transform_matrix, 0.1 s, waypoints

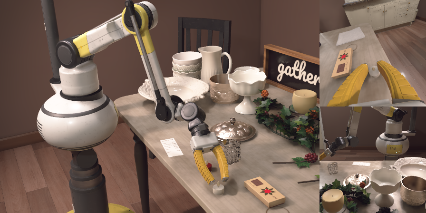R 301 -665 44, -8 -80 -59, -100 10 0, 28. Camera -337 -1812 867, 34 86 -39, 92 -39 -7
matrix: -0.059 -0.995 -0.077 0.301 -0.586 0.097 -0.804 -0.665 0.808 -0.003 -0.589 0.044; gripper: 0.028

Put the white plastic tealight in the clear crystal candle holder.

matrix: -0.059 -0.995 -0.076 0.300 -0.587 0.097 -0.804 -0.670 0.807 -0.003 -0.590 0.040
